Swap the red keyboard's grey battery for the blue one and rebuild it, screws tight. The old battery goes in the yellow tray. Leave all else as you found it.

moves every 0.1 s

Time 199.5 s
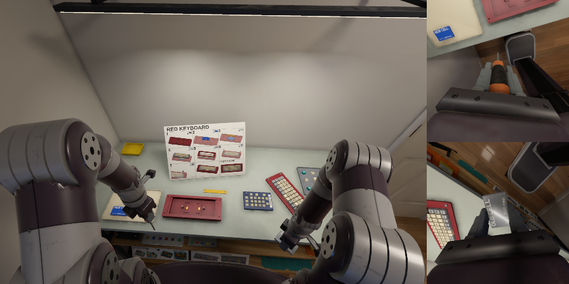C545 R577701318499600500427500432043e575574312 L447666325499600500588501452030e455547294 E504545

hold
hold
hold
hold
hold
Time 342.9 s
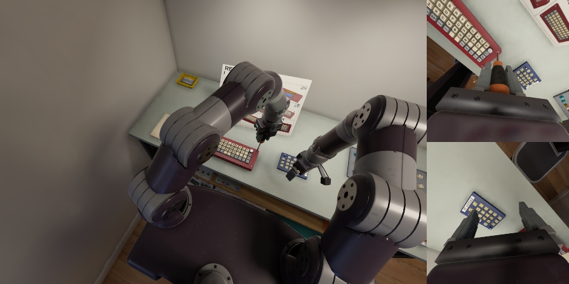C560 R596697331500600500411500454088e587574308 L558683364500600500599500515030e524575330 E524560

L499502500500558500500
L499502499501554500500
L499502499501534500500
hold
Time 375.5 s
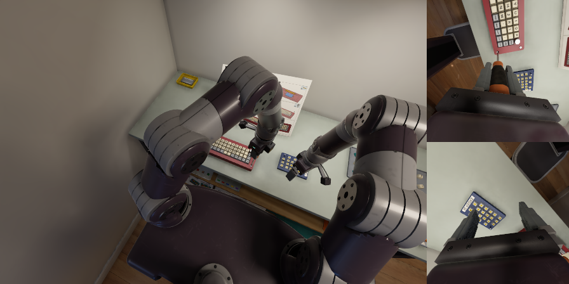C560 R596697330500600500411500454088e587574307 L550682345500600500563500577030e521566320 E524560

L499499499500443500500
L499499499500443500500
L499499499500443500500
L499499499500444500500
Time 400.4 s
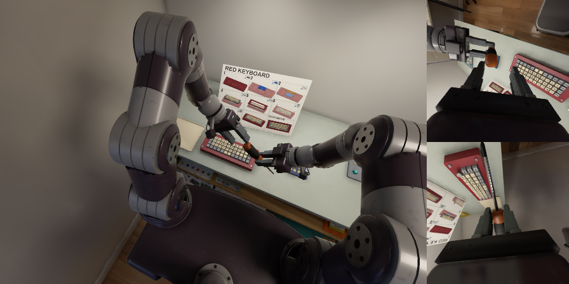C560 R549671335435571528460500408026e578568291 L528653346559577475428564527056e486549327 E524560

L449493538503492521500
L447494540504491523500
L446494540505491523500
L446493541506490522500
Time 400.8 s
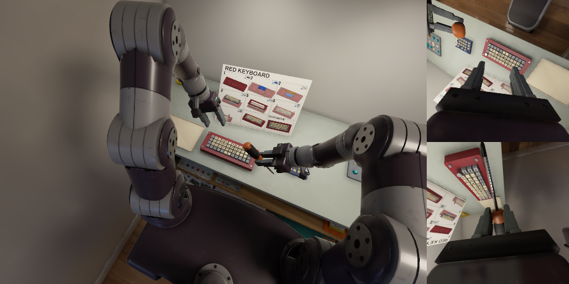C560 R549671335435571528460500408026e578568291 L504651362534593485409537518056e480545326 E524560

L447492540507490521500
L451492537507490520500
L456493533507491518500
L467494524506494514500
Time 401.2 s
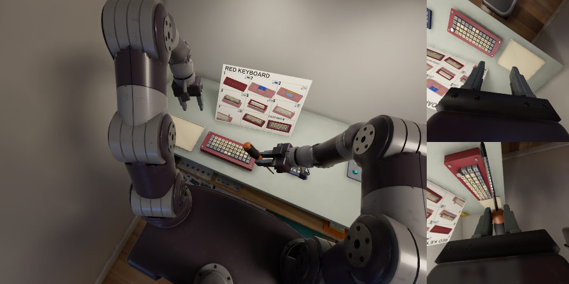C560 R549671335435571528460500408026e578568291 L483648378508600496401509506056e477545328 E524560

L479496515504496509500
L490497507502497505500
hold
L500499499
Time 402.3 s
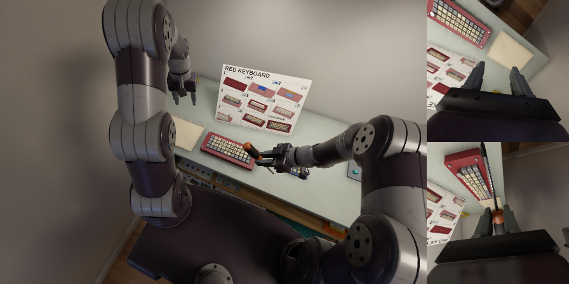C560 R549671335435571528460500408026e578568291 L477647382500600500400500502056e477545329 E524560

hold
B501503500
B505511500
B511522500
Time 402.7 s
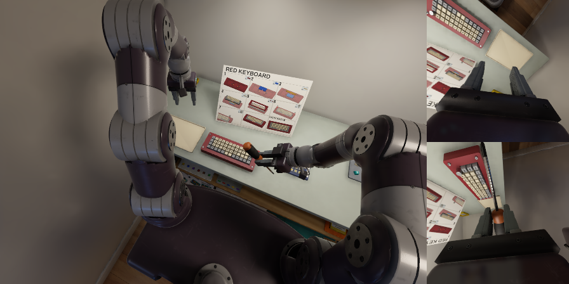C559 R548671336435570528460500408026e577568292 L477646383499600500400499502056e476545330 E524560

B517533500
R495500504500500499500 B522542501
B525549501
B527554500
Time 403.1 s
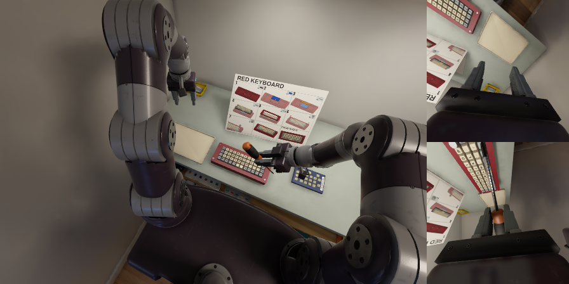C560 R549671335435571528460500408026e580568288 L477647383500600500400500502056e479546327 E524560

B528555500
B527553501
B525549501
B522543500
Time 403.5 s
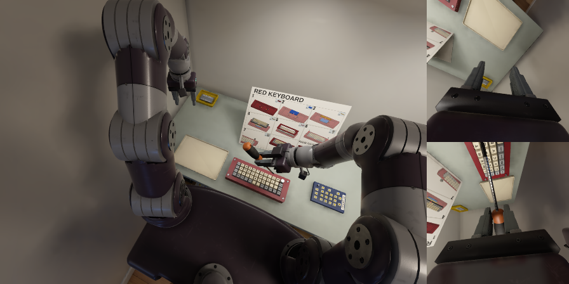C560 R549671334435571528460500408026e580568288 L477647382500600500400500502056e479545326 E524560

B518535500
B513525500
B507513500
R503498496
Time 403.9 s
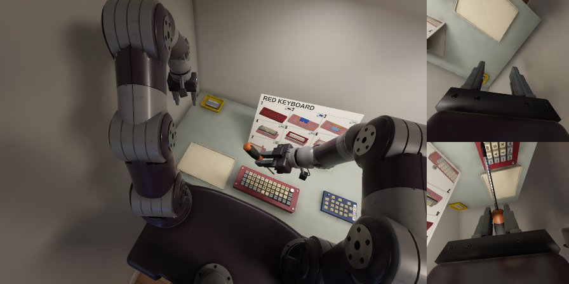C560 R550671334435571528460500408026e580567288 L478647381500600500400500502056e479545326 E524560

hold
hold
hold
hold
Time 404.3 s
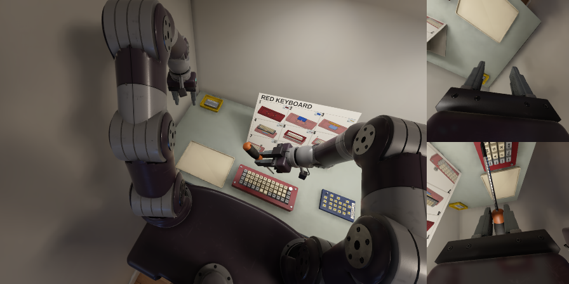C560 R549671335435571528460500408026e577567291 L477647383500600500400500502056e476545330 E524560

hold
hold
hold
hold
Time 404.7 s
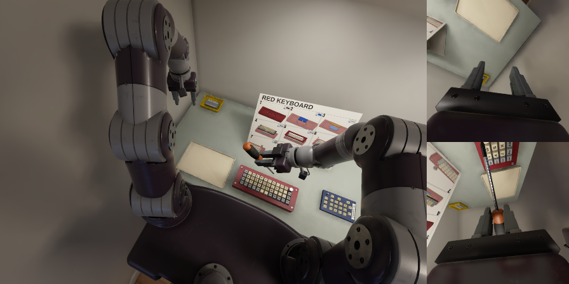C560 R549671335435571528460500408026e578567290 L477647382500600500400500502056e477545329 E524560

L501499498
R496502501499500499500
R490506505498500496500
R482512510497500493500
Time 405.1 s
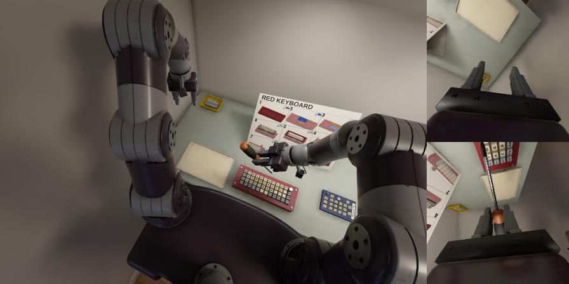C560 R546673337438574526460500408026e576568292 L477647382500600500400500502056e477545329 E524560

R473517514496500490500
R466521518495501487500
R463524521494501485500
R461525522493501484500
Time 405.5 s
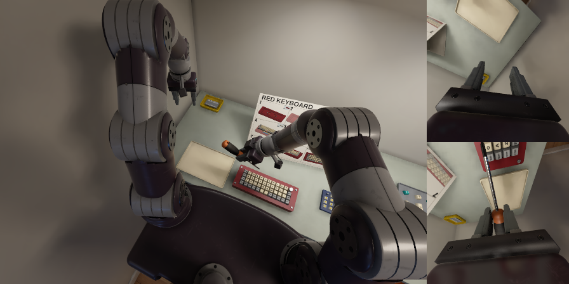C560 R530684345455587519460499409026e562572300 L477647382500600500400500502056e477545329 E524560

R460524522494501484500 L500499499
R460523523494501485500
R459523523494500486500
R459524522494500486500
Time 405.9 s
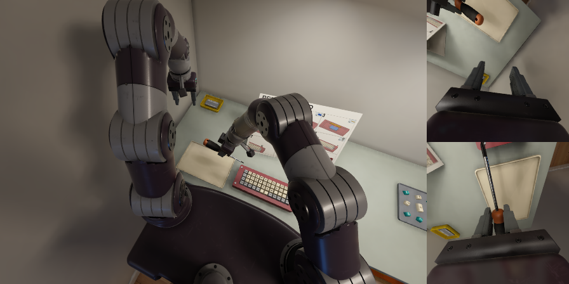C560 R512695354476597509459498409026e541579313 L477647382500600500400500502056e477545328 E524560

R461523521495501486500
R468522518496501487500
R478521513497501490500
R489516507499501495500
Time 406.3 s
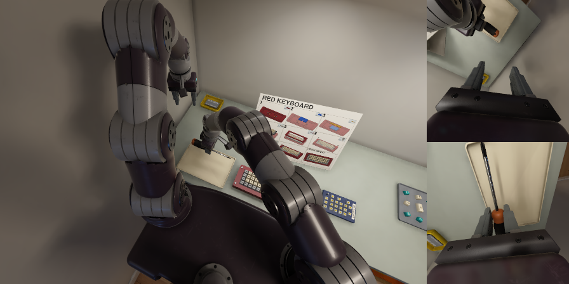C560 R500705361494600502457499410026e527597316 L478647382500600500400500502056e478545328 E524560

R497508502
R500503500
hold
hold
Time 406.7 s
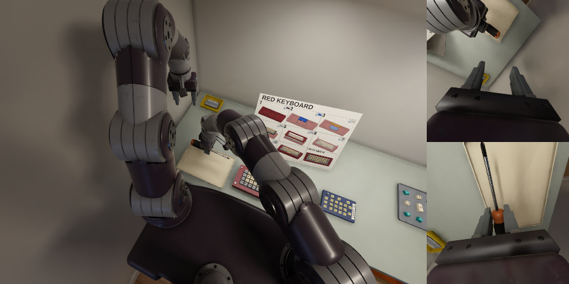C560 R499707362494600503457500410026e526601316 L478647382500600500400500502056e477545328 E524560

hold
R501499498
R501501498
R499511498500499499500
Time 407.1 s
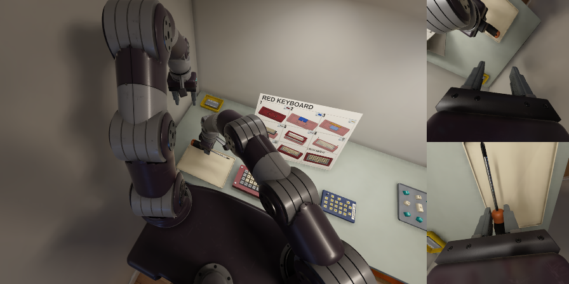C560 R499708362494600503457500410026e526601316 L478647382500600500400500502056e477545328 E524560

R497520498
R496524498500499500500
R497522498
R498517498501499500500
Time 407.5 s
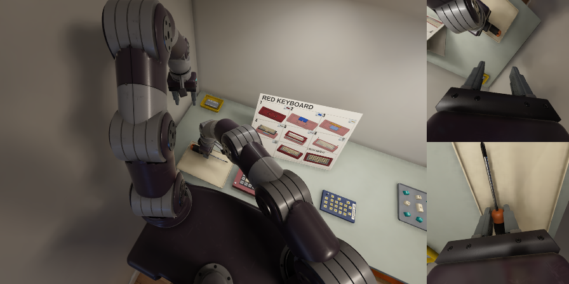C560 R497718361495600502459500409026e525612316 L478647382500600500400500502056e477545328 E524560

R500511498
R501506498
hold
hold
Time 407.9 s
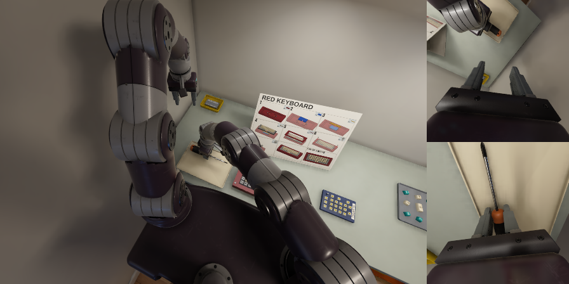C560 R497720362495600503459500409026e525615316 L478647382500600500400500502056e477545329 E524560

hold
R501501498
R501500498
hold
R501500498500500500520
hold
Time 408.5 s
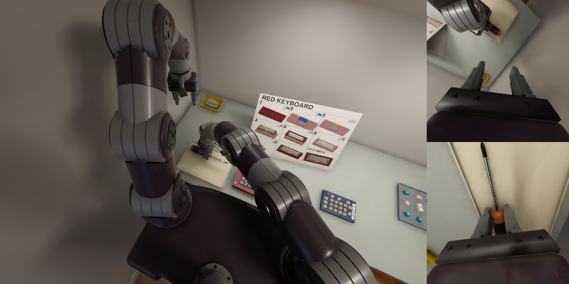C560 R497720361495600503459500409044e525615316 L478647382500600500400500502056e477545329 E524560

hold
hold
R500498499
hold
hold
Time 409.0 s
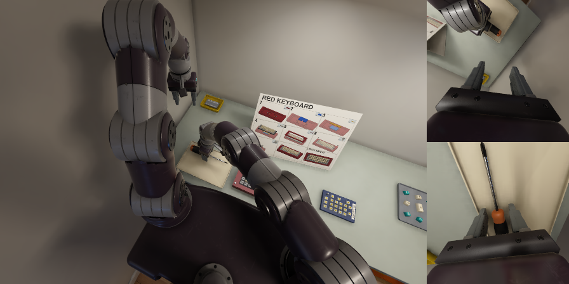C560 R497720361495600502459500409046e525615316 L478647382500600500400500502056e477545328 E524560

hold
hold
hold
R502499498
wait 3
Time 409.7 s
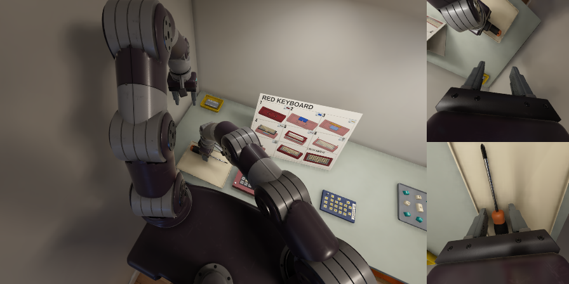C560 R498720361495600502459500409046e525614316 L478647382500600500400500502056e477545328 E524560

R500492499
R501485499
R501481499
R501478498500500500524
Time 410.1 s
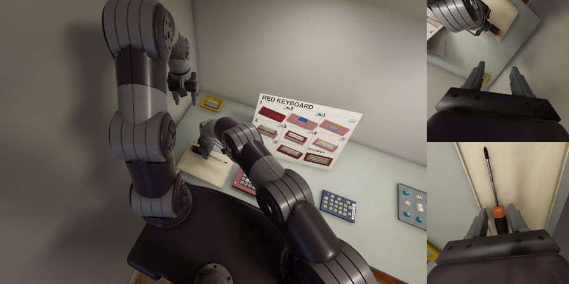C560 R498714361495600503459500409046e525609316 L478647382500600500400500502056e477545328 E524560

R502469496
R503460493499500499500
R508454486498500497500
R512453479498500496500
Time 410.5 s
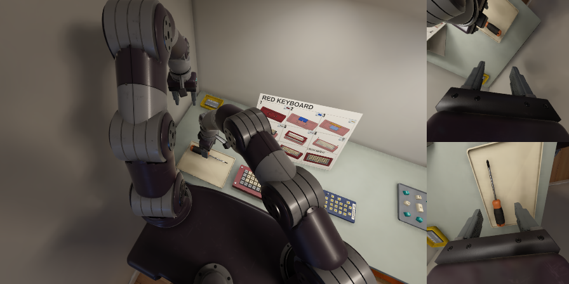C560 R500696357497600502459501409070e526592314 L478647382500600500400500502056e477545328 E524560

R511462479498500497500
R508473485498500498500
R505486492
R502495496499500499500
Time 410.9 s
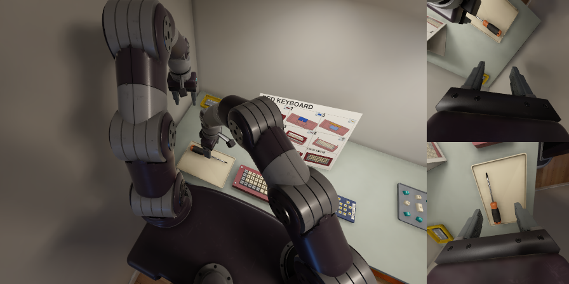C560 R503687352499600500459500409070e527579310 L478647382500600500400500502056e477545329 E524560

hold
hold
hold
hold
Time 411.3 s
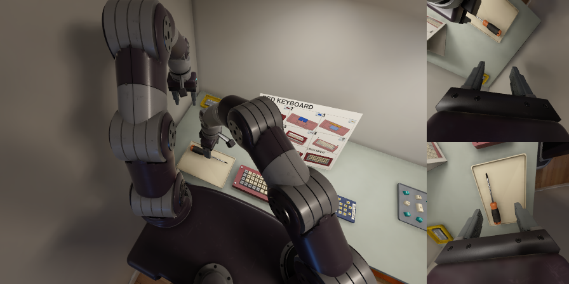C560 R503687352500600500459500409070e527579310 L478647382500600500400500502056e477545329 E524560

hold
hold
hold
hold
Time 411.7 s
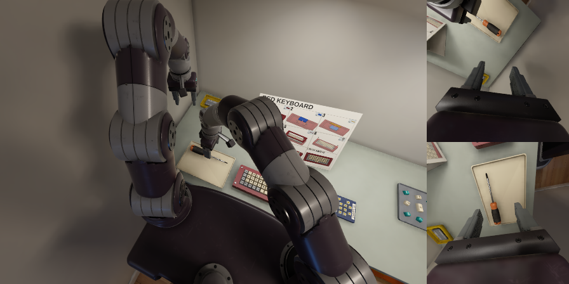C560 R503687352500600500459500409070e527579310 L478647382500600500400500502056e477545329 E524560

done
